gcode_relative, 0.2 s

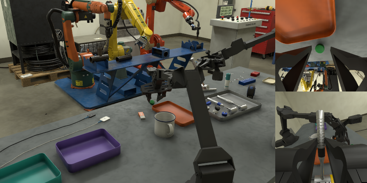R 435 -31 213, 14 97 -21, 96 -19 -20, 15. L 600 95 37, 42 -26 -87, 49 87 -3, 41. Camera -165 997 582, 64 -66 -39, -72 -70 1

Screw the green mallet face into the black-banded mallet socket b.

T1 G91 G1 X28.4 Y-20.5 Z5.1 A2.5 B11.6 C-5.8 S5.3
